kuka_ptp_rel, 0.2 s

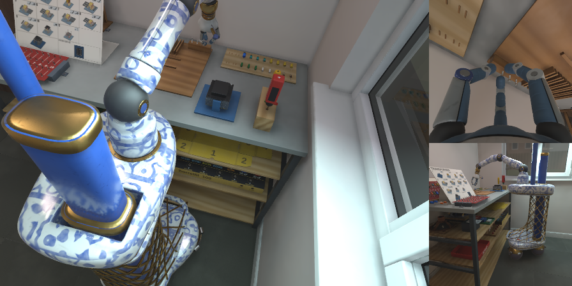R joints 12 58 12 56 -9 49 -99, 748 -64 960, 31 2 -95, -11 99 -1, 19, tips 0 -18 147, 15 9 147, -15 9 147. Torso joints 584. Base. Camera -395 -291 1628, 62 6 -78, 22 -97 10

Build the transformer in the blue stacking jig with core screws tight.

PTP_REL {A1 -3.86, A2 5.34, A3 -1.85, A4 -9.96, A5 0.04, A6 2.20, A7 6.33}
GRIP(18.7)
